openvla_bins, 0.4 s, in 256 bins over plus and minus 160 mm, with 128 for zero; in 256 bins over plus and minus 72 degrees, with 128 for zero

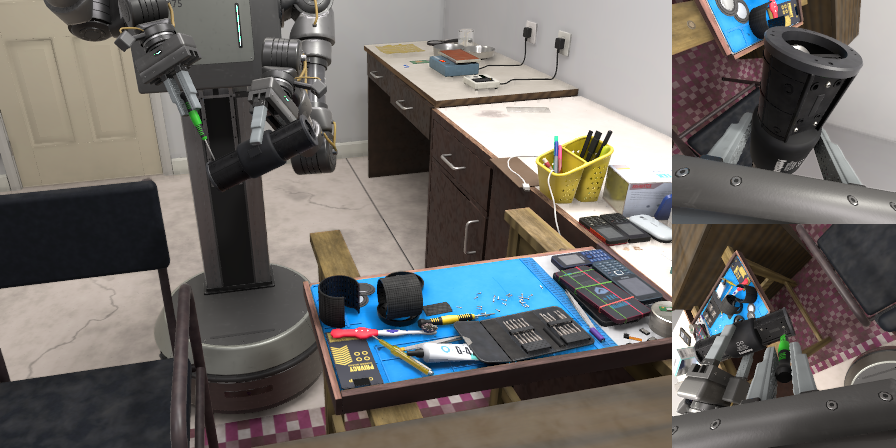R -275 -219 1115, 41 91 0, -85 39 35, 16. L -127 -138 1100, -10 92 -38, -38 -39 -84, 69. Camera 611, -3 -89 -46

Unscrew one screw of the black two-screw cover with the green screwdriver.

127 128 128 163 205 131 0 128 128 128 128 128 128 117
